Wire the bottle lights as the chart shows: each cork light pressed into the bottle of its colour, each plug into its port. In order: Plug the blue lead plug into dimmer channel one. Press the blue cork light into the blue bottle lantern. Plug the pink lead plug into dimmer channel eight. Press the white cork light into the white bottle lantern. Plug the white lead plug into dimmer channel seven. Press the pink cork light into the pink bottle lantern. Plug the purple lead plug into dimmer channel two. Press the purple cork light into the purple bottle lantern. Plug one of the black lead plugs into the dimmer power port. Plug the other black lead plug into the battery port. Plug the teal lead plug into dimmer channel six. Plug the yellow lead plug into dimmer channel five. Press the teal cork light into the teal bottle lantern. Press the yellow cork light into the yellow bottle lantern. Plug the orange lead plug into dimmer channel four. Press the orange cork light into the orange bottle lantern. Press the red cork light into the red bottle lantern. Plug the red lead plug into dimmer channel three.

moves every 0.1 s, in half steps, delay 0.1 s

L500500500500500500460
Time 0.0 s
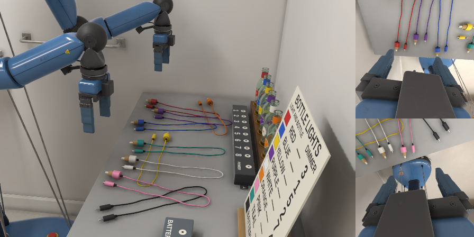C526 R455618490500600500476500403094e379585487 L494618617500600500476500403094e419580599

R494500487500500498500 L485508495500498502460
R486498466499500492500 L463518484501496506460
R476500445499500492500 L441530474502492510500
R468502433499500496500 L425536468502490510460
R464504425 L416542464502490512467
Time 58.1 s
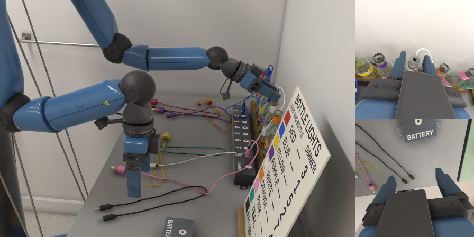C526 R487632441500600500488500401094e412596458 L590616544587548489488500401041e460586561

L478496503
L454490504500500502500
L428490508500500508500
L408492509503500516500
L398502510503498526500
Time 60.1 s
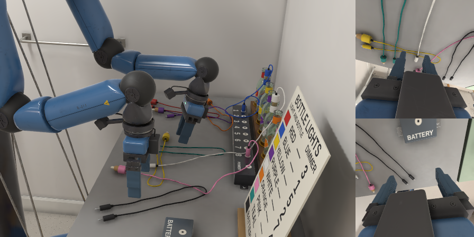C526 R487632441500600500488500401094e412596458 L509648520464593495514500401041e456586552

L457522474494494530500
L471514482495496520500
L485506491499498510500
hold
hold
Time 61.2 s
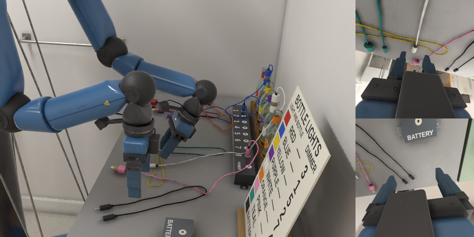C526 R487632441500600500488500401094e412596458 L494658515446584493513500401028e455586550

L474542495500504504500
L486530497
L496518500500502502500
L500508500
L500502500
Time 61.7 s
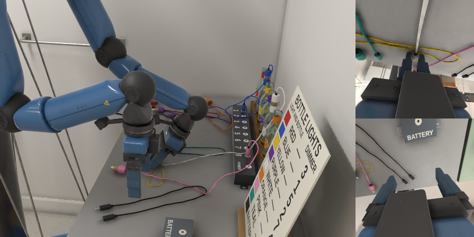C526 R487632441500600500488500401094e412596458 L489666514443582495509500400017e457585548

hold
hold
hold
L500500500500500500483
hold
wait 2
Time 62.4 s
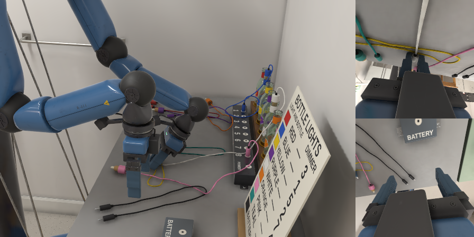C526 R487632441500600500488500401094e412596458 L489666514443582495509500400017e457585548

hold
hold
hold
hold
hold
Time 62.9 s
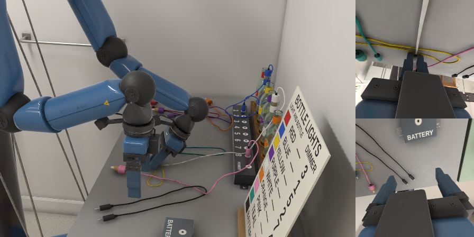C526 R487632441500600500488500401094e412596458 L489666514443582495509500400013e457585548

hold
L506480502500502496500
L514456505499508490500
L523434509501512482500
L533422512501514476500
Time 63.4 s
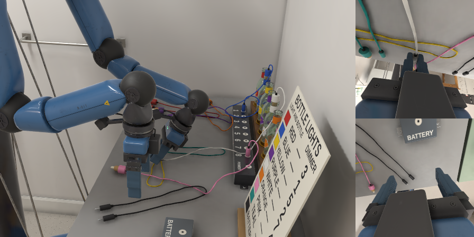C526 R487632441500600500488500401094e412596458 L493658515450586497504499400013e452588550

L549422517500514468500
L567432520500514460500
L582454526500510454500
L590472529499506452500
L592480529499504452500
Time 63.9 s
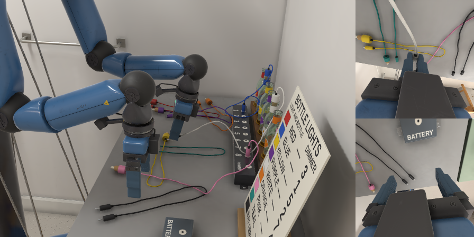C526 R487632441500600500488500401094e412596458 L512642521486599500494499400013e447590554

L594480529497504450500
L596480529497504448500
L594480529497504448500
L594480529495504448500
L594480527495504448500
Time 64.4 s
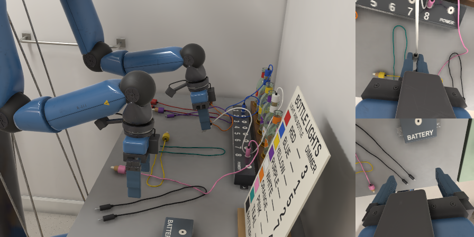C526 R487632441500600500488500401094e412596458 L538637529532595497490500401013e444592558

L597490525495502452500
L599502519496502456500
L591514507496502466500
L574524500497500478500
L554524497497500486500
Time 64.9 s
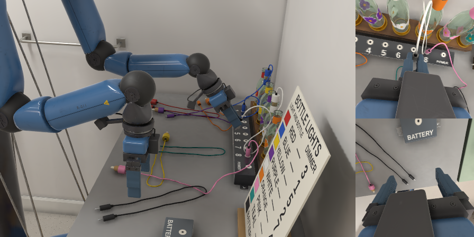C526 R487632441500600500488500401094e412596458 L562639533562578493489500401013e449590558

L536518496500500492500
L516510497500500496500
L504502498
hold
hold
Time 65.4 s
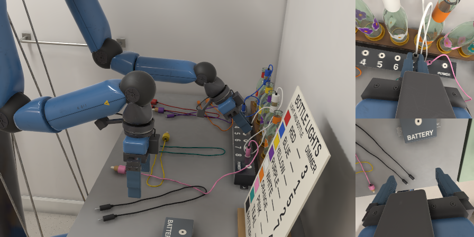C526 R487632441500600500488500401094e412596458 L567641532565576492488500401013e452589558

L500510500499500490500
L500522500497500482500
L500528500497500478500
L500526500497500476500
L498524498499500478500
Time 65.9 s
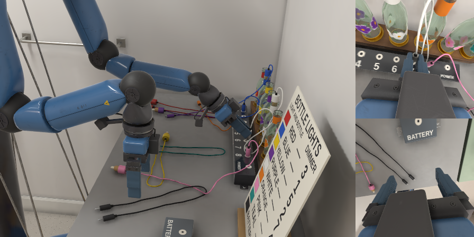C526 R487632441500600500488500401094e412596458 L567647532576564491488500401013e448591559

L498522498499500482500
L498522500497500488500
L498520500
L500516500500500500500
L500512500
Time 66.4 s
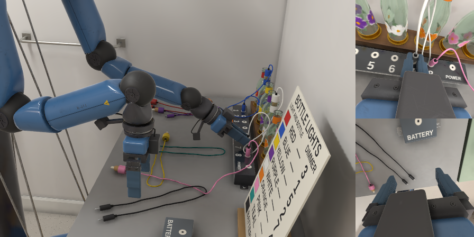C526 R487632441500600500488500401094e412596458 L567652532582557490488500401013e447591558

L498512500500500502500
L498512500
hold
L498510500502500504500
hold
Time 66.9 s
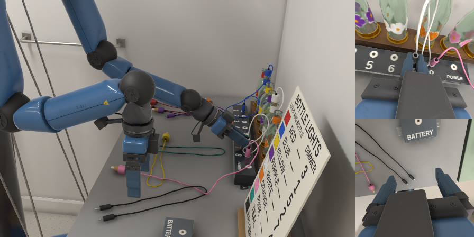C526 R487632441500600500488500401094e412596458 L567653532582557491488500401013e448591558

hold
L496514502500500504500
L496520502
L494526502500500506500
L494530502
L494532502500500508500
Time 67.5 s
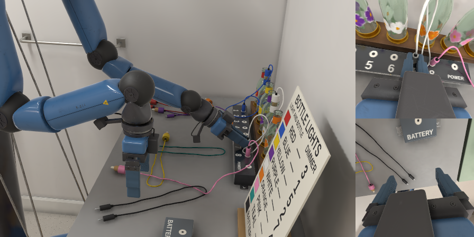C526 R486632441500600500488500401094e412596458 L567654532582557490488500401013e449590558

L494522502
L496510502500500504500
L500498500500500502500
L500496500
L500496500500500500500
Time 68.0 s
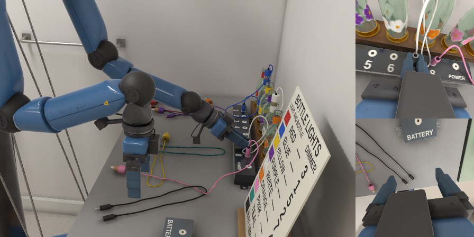C526 R487632441500600500488500401094e412596458 L567655532581557490488500401013e448591558

hold
hold
L500500500
hold
hold
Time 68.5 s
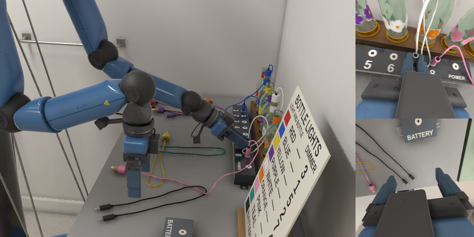C526 R487632441500600500488500401094e412596458 L567655532582557490488500401013e448590558

hold
R497508526500502504460 L500500500500500500517
R497518554500504506460
R496526574500504508460
R495528586501504510500
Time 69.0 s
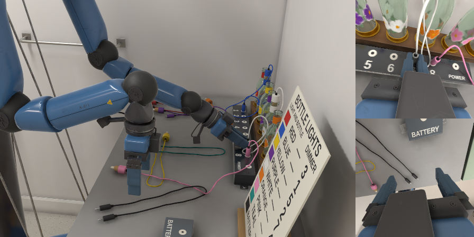C526 R486635449497600500486500401093e411596459 L567655532582557490488500401013e448590558

R495528592503504512460
R495530594505506514500 L496496500
R493530593505506516500 L474480503
R493530593505506518500 L450464507500500502500
R491528595505506520500 L426454508500500508500
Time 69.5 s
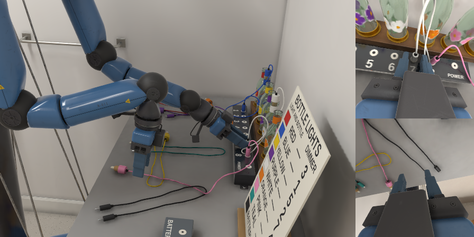C526 R485643474484599502481499402046e417596462 L563652532581557490488500401030e441593560

R489526593507504524500 L412448511503500516500
R491524587507504526500 L407450513503500524500
R494522576507506524500 L407456517504500532500
R497518562507504518500 L415468527504500536500
R498514546505502512500 L424476534504500538500
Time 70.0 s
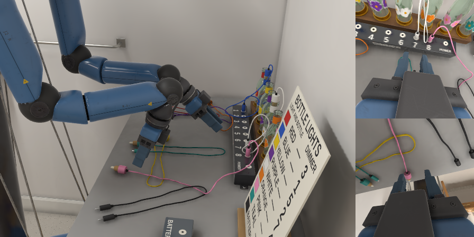C526 R482650498463593508477499403046e429593469 L539639536568573492488500401030e422596565

R497506524502502506500 L428484542504500538500
L435488550504500538500
L437490553504500540500
R500500500 L439492553504500540500
L439492553506500538500
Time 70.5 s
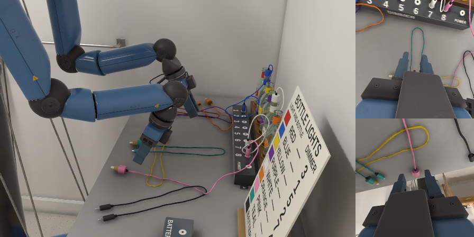C526 R482652502460591510476500403046e431592470 L520635549538592495488499401030e421597566

L439492553506500538500
L443490551504500536500
L448490545504500532500
L458492536504500528500
L469494528503500520500
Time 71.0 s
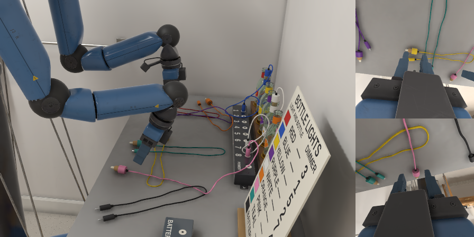C526 R482652502460591510476500403046e431592470 L505633562507600498488499401030e425596567

L485496515503500512500
hold
L500500500
hold
R498500500
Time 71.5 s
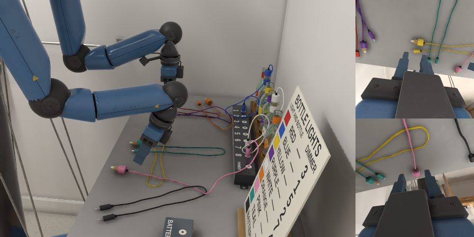C526 R482652502460591510476500403046e431592470 L502632565500600500488500401030e426596567

R484510505500502502500
R466524510502504506500
R455536510502504508500
R451542511503504510500
R458544510502504508500
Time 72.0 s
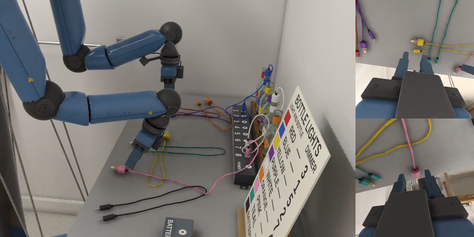C526 R473659504454588513473500404046e426593469 L502632565500600500488500401030e426596567

R474540507502502506500
R486530505
R494518502
R498508500
hold
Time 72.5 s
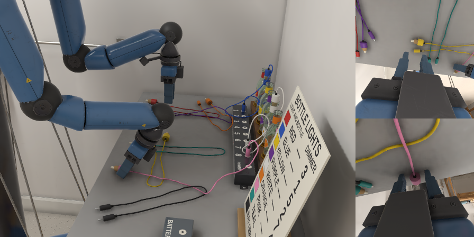C526 R469666506452587514472500404046e426593469 L502632565500600500488500401030e426596567

hold
R500500500500500500460
R500500500500500502460
R500500500500500500460
hold
R500500500500500500466
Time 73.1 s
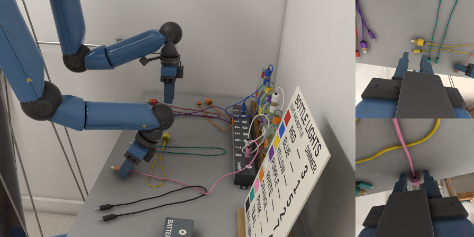C526 R469666506452587514472500404026e426593469 L502632565500600500488500401030e426596567

hold
hold
hold
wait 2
R508472500500498496500
R516442499497494490500
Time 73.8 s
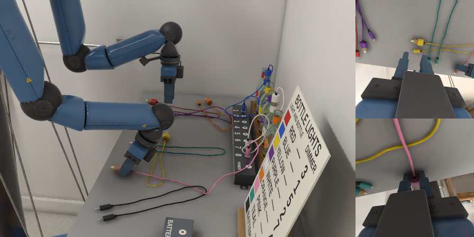C526 R469666505452587514472500404023e425594469 L502632565500600500488500401030e426596567

R522422497495490486500
R528414496495488480500
R538416498496490470500
R544424498496492462500
R556428495496492462500
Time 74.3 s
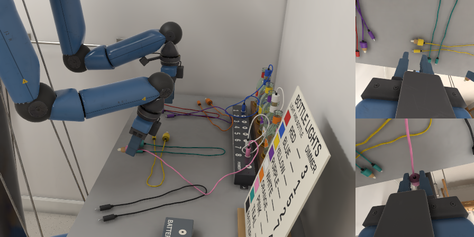C526 R478644505471596507481502402023e421594468 L502632565500600500488500401030e426596567

R568432494494490466500
R582440494492490472500
R592450495493490478500
R598456495495492484500
R600460495497494486500
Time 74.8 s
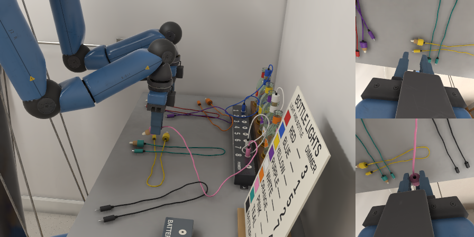C526 R499628503497600501490501400023e433591473 L502632565500600500488500401030e426596567

R600462495499494480500
R602460494498492472500
R604458494498492468500
R604458496498494466500
R604460496500494464500
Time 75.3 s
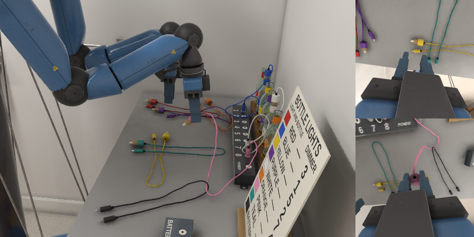C526 R528617502520598499497500400023e446584476 L502632565500600500488500401030e426596567

R604460496500492464500
R604460496500492464500
R606462498502494464500
R606470500502494466500
R606480500500496470500
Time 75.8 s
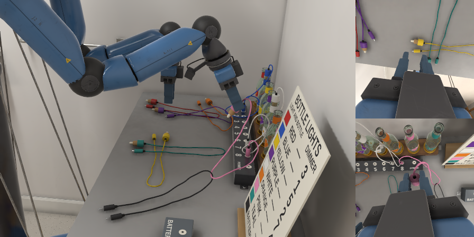C526 R557606501550587502503500400023e456578477 L502632565500600500488500401030e426596567

R598494503501498474500
R588504503503498478500
R568510504503498484500
R548510503501500490500
R524508503502500494500
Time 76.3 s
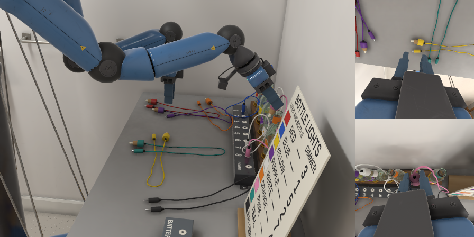C526 R581606501565576503506500400023e467569478 L502632565500600500488500401030e426596567

hold
hold
R498498500500500500500
R500500500500500498500
R502502502499500488500
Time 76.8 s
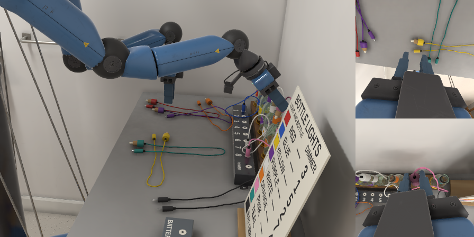C526 R583607501567574504506500400023e467569478 L502632565500600500488500401030e426596567

R504504502501500478500
R504504502502500470500
R504502502502500466500
R504504502502500470500
R504504502503500474500
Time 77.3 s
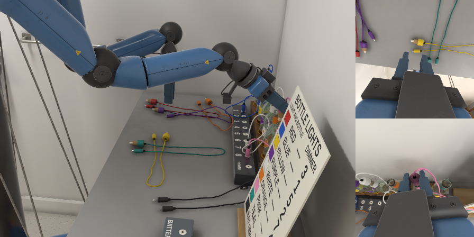C526 R584608502583556504505500400023e458576476 L502632565500600500488500401030e426596567

R502510500501500484500
R500514500
R500514500
R500514500
R498514500
